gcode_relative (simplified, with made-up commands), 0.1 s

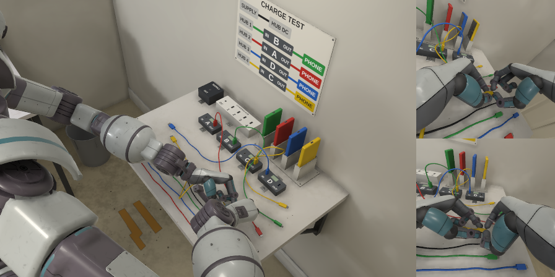R 521 -236 842, 10 33 -94, 96 -29 0, 0, tips 24 43 134, 27 70 136, 9 55 79. L 525 -205 844, -17 -86 -49, -99 16 5, 0, tips 24 -43 153, 24 -70 155, 9 -54 83. Base. Camera 73 -696 1882, 41 55 -73, 80 -60 0

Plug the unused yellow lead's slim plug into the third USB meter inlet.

T1 G91 G1 X0.0 Y0.0 Z0.0 A0.0 B0.0 C0.0 S0.3
T1 M100 (index) 0.0 1.0 0.0
